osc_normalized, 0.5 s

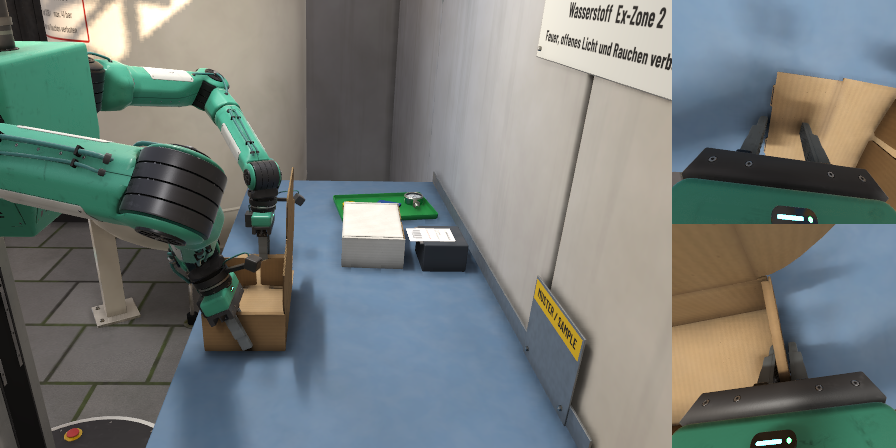R 472 -105 26, 42 -8 -91, -2 -100 8, 14. L 466 282 15, 0 -8 -100, 1 -100 8, 48. Base. Camera 620 -969 647, 2 92 -40, 100 -2 2

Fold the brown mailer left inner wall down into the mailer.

[-0.001, 0.002, 0.001, 0.006, -0.001, 0.008, 0.81, -0.002, -0.047, 0.084, -0.076, 0.001, 0.005, 0.13, 0.000, 0.000, 0.000]
